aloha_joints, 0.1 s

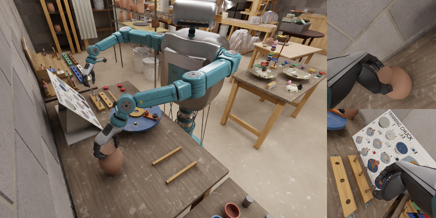R joints 95 91 -101 91 105 -42 -25, 458 -525 126, 0 0 -100, 96 30 0, 35, tips 15 22 124, 24 72 126, 6 72 125. L joints 96 2 -100 37 75 -52 41, 718 67 148, -1 -1 -100, -100 5 1, 49, tips 15 -11 125, 24 -77 125, 6 -74 125. Torso joints 294. Base. Camera 910 509 706, -61 -50 -61, -65 76 3
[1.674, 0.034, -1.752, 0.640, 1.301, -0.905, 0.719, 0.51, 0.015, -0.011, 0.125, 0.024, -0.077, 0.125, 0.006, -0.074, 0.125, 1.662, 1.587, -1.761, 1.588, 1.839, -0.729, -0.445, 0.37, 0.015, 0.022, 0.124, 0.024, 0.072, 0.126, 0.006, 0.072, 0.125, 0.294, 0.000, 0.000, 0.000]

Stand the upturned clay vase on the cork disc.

[1.729, 0.087, -1.756, 0.794, 1.271, -0.960, 0.818, 0.36, 0.016, -0.028, 0.123, 0.023, -0.068, 0.124, 0.006, -0.065, 0.123, 1.663, 1.590, -1.761, 1.591, 1.838, -0.728, -0.444, 0.36, 0.015, 0.022, 0.124, 0.024, 0.073, 0.126, 0.006, 0.071, 0.125, 0.294, 0.000, 0.000, 0.000]
